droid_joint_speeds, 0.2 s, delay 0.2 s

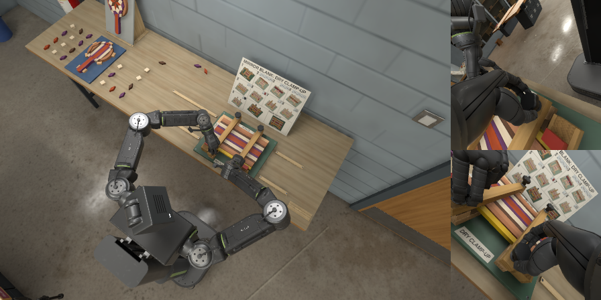R joints 106 34 -118 118 53 -61 90, 505 -74 108, 0 1 -100, 99 14 0, 29, tips 12 18 104, 20 60 106, 5 59 105, -8 36 47, -18 35 43. L joints 91 33 -100 81 130 -70 -79, 507 76 108, 0 -1 -100, 46 89 -1, 28, tips 12 -19 104, 20 -61 105, 5 -59 105, -8 -36 47, -18 -35 42. Torso joints 733. Base. Camera 107 -295 1355, 32 23 -92, 57 -82 0

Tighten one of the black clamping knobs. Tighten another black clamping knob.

[0.22, 0.09, -0.43, -0.39, 1.22, 1.42, -2.61, 0.59, 0.001, -0.011, 0.001, 0.001, 0.011, 0.001, -0.001, 0.010, 0.001, 0.000, 0.000, 0.000, 0.000, 0.000, 0.000, 0.44, 0.33, -0.63, 0.87, -0.87, 1.42, 2.26, 0.59, -0.003, 0.009, 0.001, 0.001, -0.006, 0.000, 0.000, -0.011, 0.002, 0.000, 0.000, 0.000, 0.000, 0.000, 0.000, 0.019, 0.000, 0.000, 0.00]
